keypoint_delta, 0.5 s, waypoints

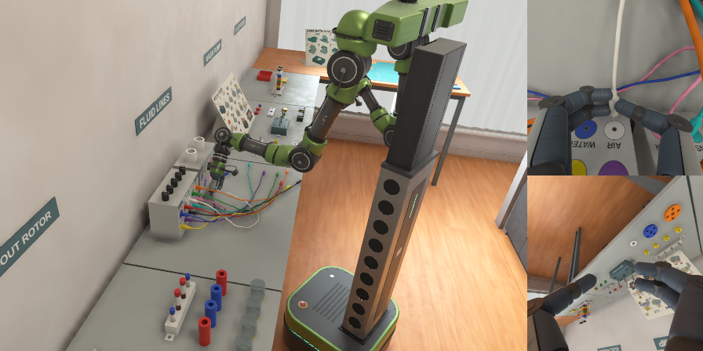R 423 807 1950, -40 88 26, -76 -16 -63, 47, tips 0 -33 130, 12 32 131, -12 31 130. L -136 1002 1453, -9 100 2, -22 0 -98, 2, tips 0 8 125, 12 -11 130, -12 -11 130. Base. Camera 1895, 4 53 85, 100 -7 0

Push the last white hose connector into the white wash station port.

R500500500504501503497499497t500499500i500500500m500500500 L476501503502499503500499495t500482487i500518488m500518489 B500500500
